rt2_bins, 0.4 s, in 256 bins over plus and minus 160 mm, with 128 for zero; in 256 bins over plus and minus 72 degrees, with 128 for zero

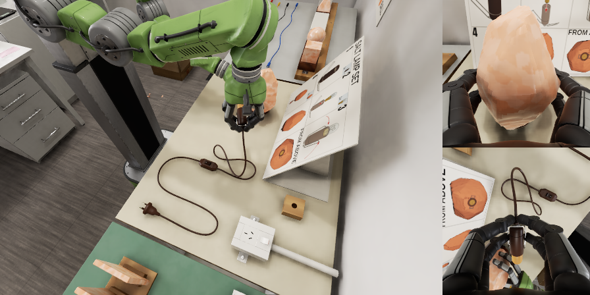R 597 -176 170, 0 0 -100, -92 -38 0, 2, tips 18 -9 147, 18 9 147, -18 20 148, -18 -20 149. L 594 58 87, 94 -2 -35, -2 -100 0, 94, tips 19 58 147, 18 -52 146, -18 -57 147, -18 59 147. Base. Camera 703 -540 590, -25 52 -82, 92 38 -4

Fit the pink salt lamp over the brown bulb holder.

0 128 131 128 128 128 128 253 128 128 128 128 128 128 128 128 128 128 128 128 126 127 157 122 128 130 104 128 128 128 128 128 128 128 128 128 128 128 128 128 128 128
